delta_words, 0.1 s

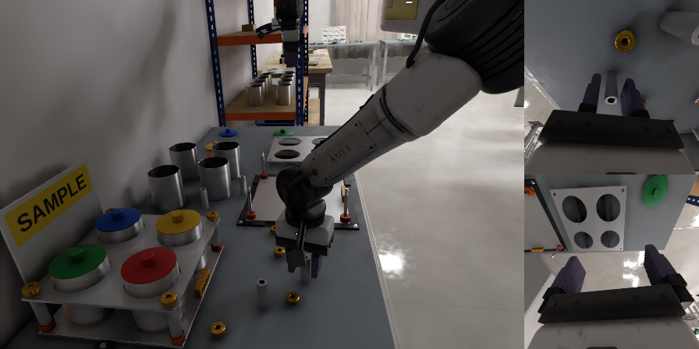R 94 146 1246, 0 100 0, 0 0 100, 94. L 58 427 504, 0 100 0, -92 0 40, 34. Base. Camera 471, -2 42 91, 100 5 0

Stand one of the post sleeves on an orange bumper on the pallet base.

R right 0 L down 3 tipaway 0 B500500500
